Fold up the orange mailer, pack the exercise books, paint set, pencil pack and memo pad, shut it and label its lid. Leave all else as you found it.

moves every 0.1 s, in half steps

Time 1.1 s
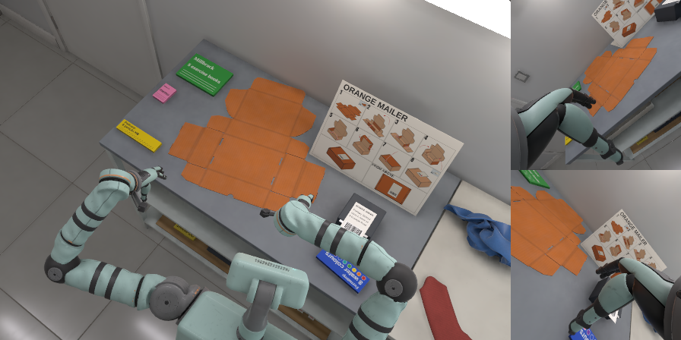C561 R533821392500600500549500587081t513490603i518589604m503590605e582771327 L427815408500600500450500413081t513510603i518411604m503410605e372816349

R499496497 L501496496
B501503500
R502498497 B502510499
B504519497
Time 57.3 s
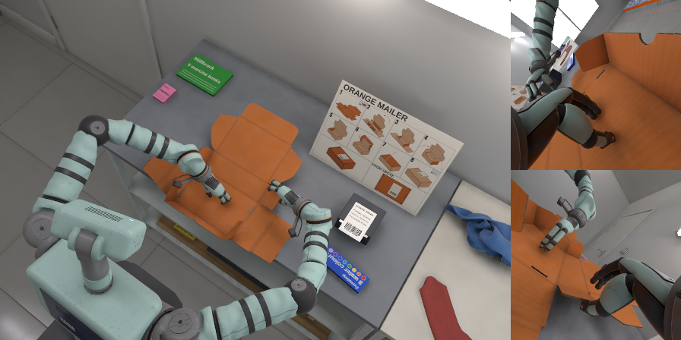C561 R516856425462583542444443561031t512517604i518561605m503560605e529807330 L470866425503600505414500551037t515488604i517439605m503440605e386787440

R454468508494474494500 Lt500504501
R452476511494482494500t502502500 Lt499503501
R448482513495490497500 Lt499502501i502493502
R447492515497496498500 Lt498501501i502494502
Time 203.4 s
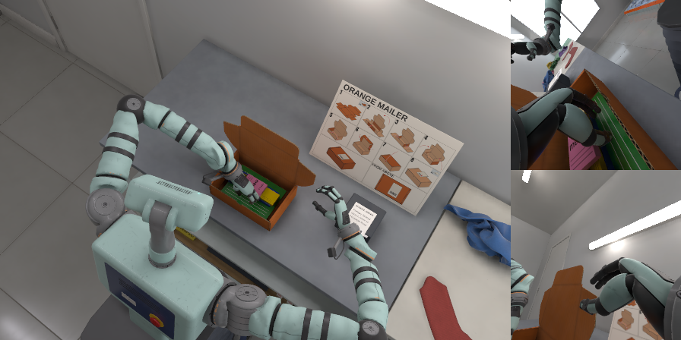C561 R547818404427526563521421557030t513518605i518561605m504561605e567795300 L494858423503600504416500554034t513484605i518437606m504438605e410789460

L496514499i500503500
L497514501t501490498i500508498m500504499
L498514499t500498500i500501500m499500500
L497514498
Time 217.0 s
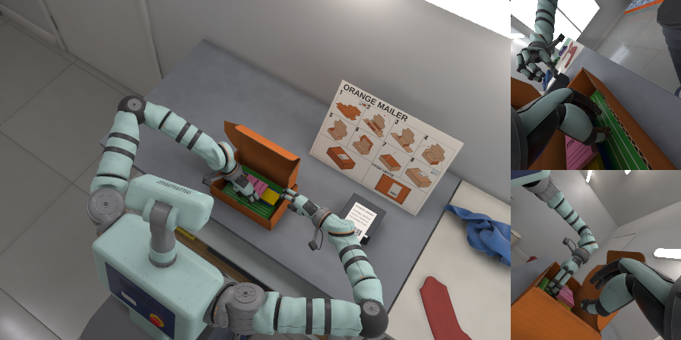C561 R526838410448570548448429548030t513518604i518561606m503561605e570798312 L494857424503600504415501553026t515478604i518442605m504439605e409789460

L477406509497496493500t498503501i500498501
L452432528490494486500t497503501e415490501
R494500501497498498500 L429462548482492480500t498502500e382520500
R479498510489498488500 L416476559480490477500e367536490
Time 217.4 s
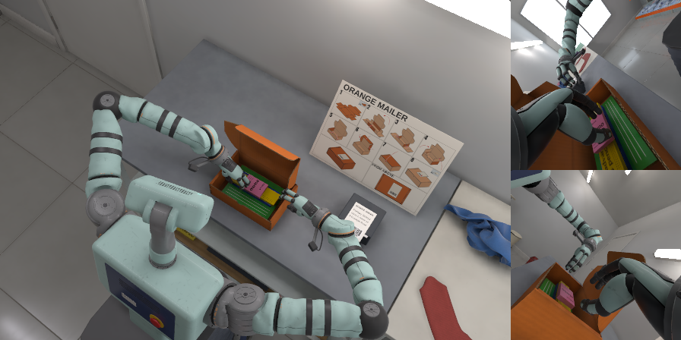C561 R525838410448571547447430548030t513518604i518561606m503561605e570798313 L484842429513599497413513548029t513481605i518440606m504439605e390785459

R464496514484496477500 L415480561481490475500
R458496513480496472500 L416482559481490475500
R459496514480496472500 L423484561480490477500
R466496511483498474500 L440486561483494479500
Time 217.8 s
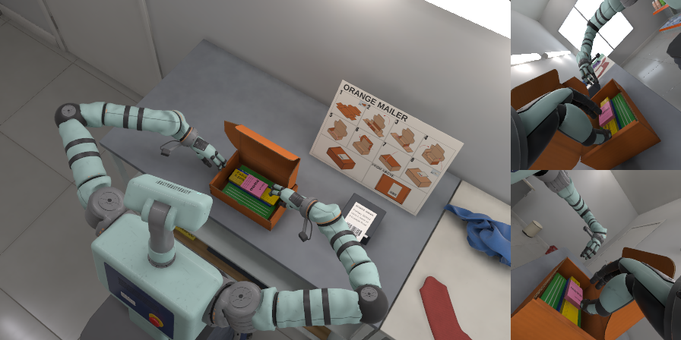C561 R517838413462586535434448555030t513518604i518561606m503561605e569788320 L467837443532593485415536538030t513482605i518440606m504439605e363792452

R470496509486498478500 L458490559486498481500e457540481
R472496510486496481500 L467492560487500479500e469580489
R469498510483496479500 L466492569485500476500e478618490
R463498511482498476500 L465492580483498474500e497636491
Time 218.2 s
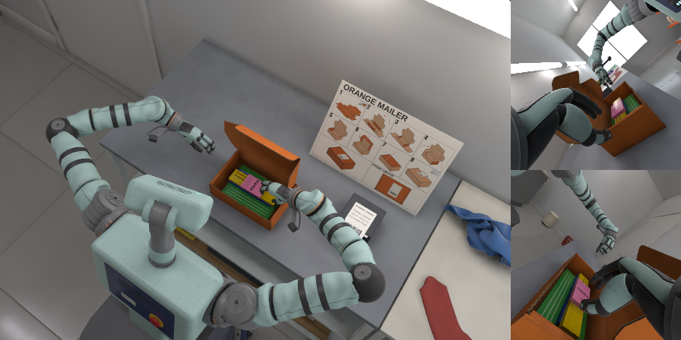C561 R511838415476594524426466558030t513518604i518561606m503561605e564775331 L459834456547585476422553533030t513482605i518440606m504439605e354808448

R459496514482498473500 L482494587486498481500e534622503
R458498515480496472500 L510498589493498488500e571594519
R454508518480496472500 L538498586497498493500e598568530
R449522521483496474500 L550500580e609546532
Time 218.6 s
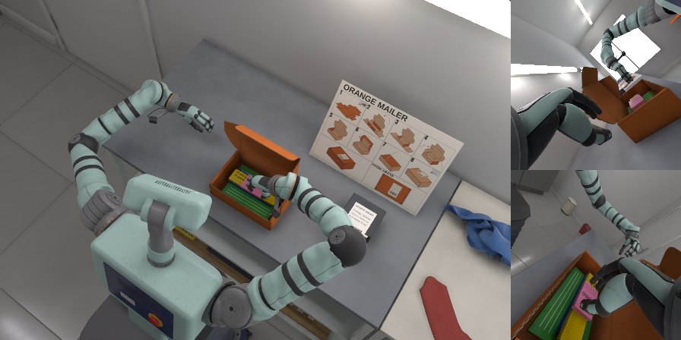C561 R502839419496600509420491559030t513518604i518561606m503561605e550758347 L461833476556577471428563529030t513482605i518440606m504439605e367829451

R452546525490498483500 L535502548e575524521
R456568523
R471584512 L502498497
R489588502 L501496496502500501500
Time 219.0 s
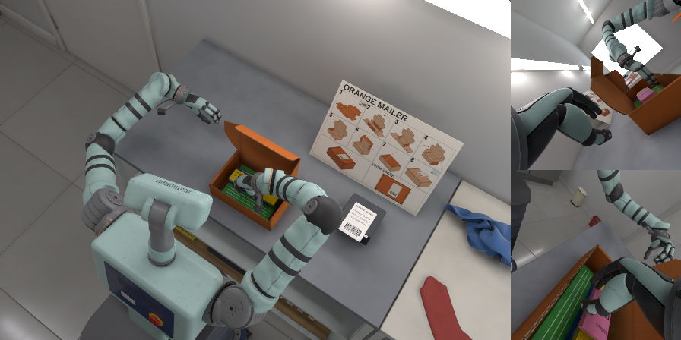C561 R493854424504600504419501559030t513518604i518561606m503561605e540760364 L465834482556577471428563528030t513482605i518440606m504439605e375832453

R499566497
R501536496
R499520497
R501522496i499500500
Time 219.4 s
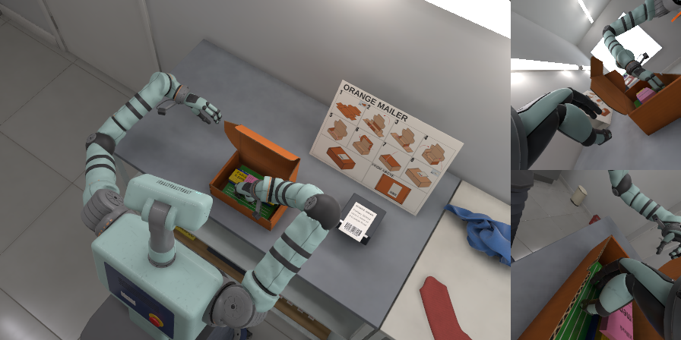C561 R493863424503600505419499559030t513518604i518560605m503561605e541767368 L465833482556578471428563529030t513482605i518440606m504439605e376831454

R502522497
hold
Ri500502501
R505522496
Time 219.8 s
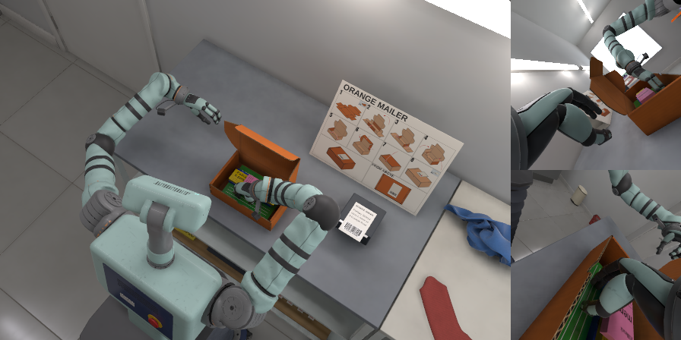C561 R493863424503600505419500559030t512517604i517559605m503561605e541767369 L465833482556578471428563529030t513482605i518440606m504439605e376832454

Ri501503501
Rt502501501
Rt502502501i501503501 L504496501
L507496500
Ri500503501
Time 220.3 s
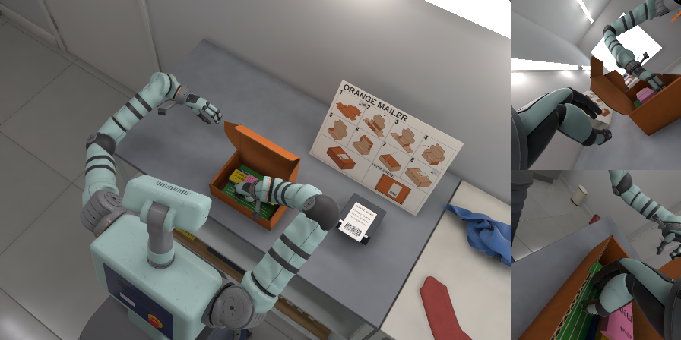C561 R493863424503600505419500559030t512518604i518560605m503561605e541767369 L465833482556578471428563529030t513482605i518440606m504439605e377832454

hold
Ri500503501
Ri500504501
L508502498
L528514490e527526496
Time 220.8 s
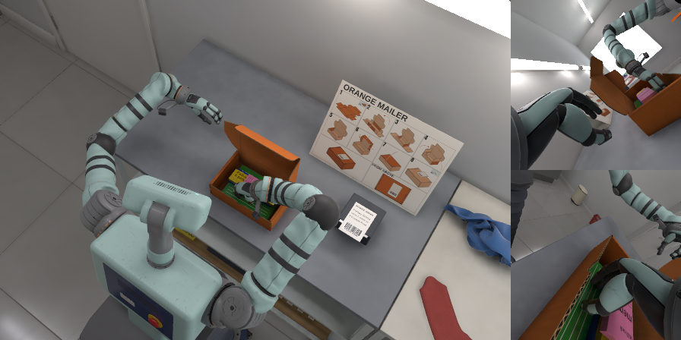C561 R493863424503600505419500559029t512518605i518560605m503561605e541767369 L466834482556578471428563529030t513482605i518440606m504439605e377832454

L546524478e536536493
L553522468
L543514464
Rt502500500 L516508462
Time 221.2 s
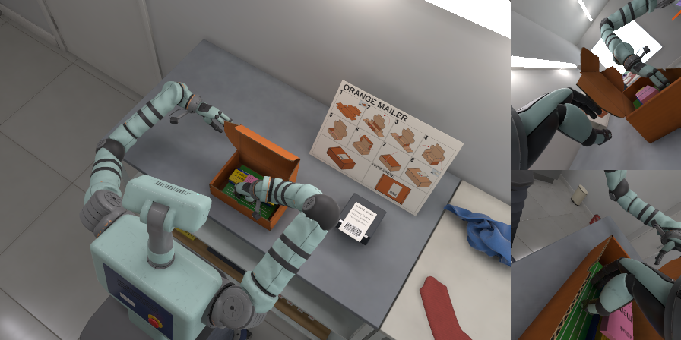C561 R493863424503600504419500559029t512519605i518560605m503561605e541767369 L476838476556578471428563529030t513482605i518440606m504439605e383838452

L491504463
L480502465498498499500i500499500
Ri500505502 L479502464i500499499
L481504463
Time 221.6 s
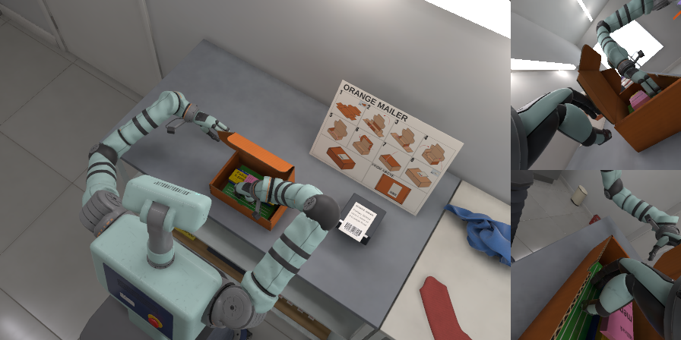C561 R493863424503600505419500559030t512518604i518560605m503561605e541767369 L473840468557577471427563527030t513482605i517440606m504439605e376841449

L487504462500500500500
L500500461500498500500i501500500
L515496464500496500500
Rt503501501 L526492472
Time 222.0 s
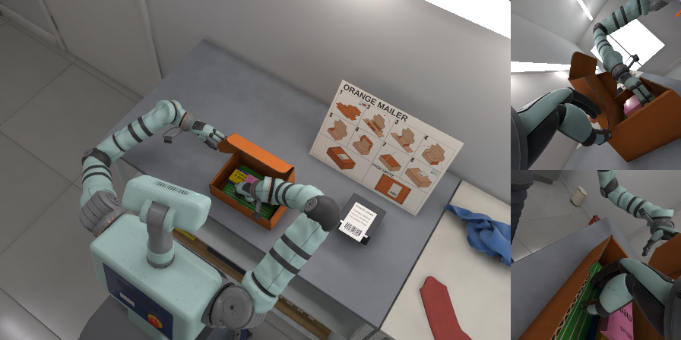C561 R493863424502600505419499559030t512518604i518559606m503561605e542768368 L472840460557577473427563526030t513482605i517441605m504439605e371843446

Ri501507501 L535488480499496502500i502498501
L541486489500492500500
R502524497 L544488496500488500500
L546494497500480500500i500499500
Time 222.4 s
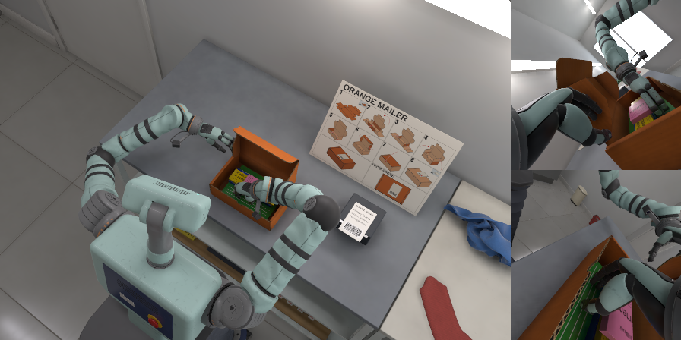C561 R493863424503600505419500559029t513518605i518560605m503561605e541767369 L480838457559578476425563521029t513482605i519439606m504443605e375842448

Ri500507501 L546498497500472500500i499500500m499496501
L543502500500468500500m499495501
Rt502500500 L538502504500472500500i499501500m499494501e505488511
Ri500507501 L522500503500484500500
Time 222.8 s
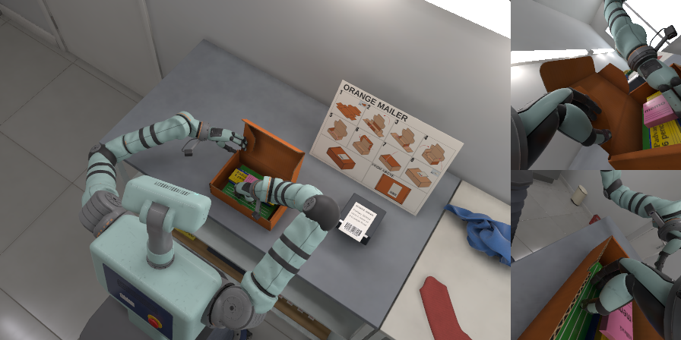C561 R493863424503600505419500559029t513519605i518560605m503561605e541767369 L489838458562577489422563504029t513482605i518439606m503441605e377841450

Lm500495501
Lm500495501
Ri501507501
Rt503499500 L503498502
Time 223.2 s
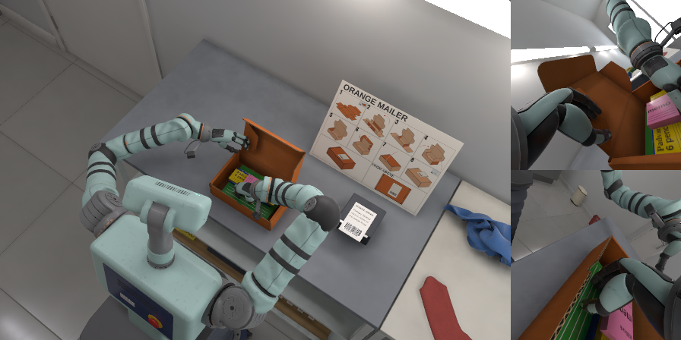C561 R493863424503600505419499559029t513519604i518561605m503561605e541767368 L489838458563577490422563503030t513482605i518440605m503439605e377840450

Rt503498500 L496498495500502500500
L474494478500510500500
L453492466500518500500
Rt502498501 L441494465500522500500m500499501
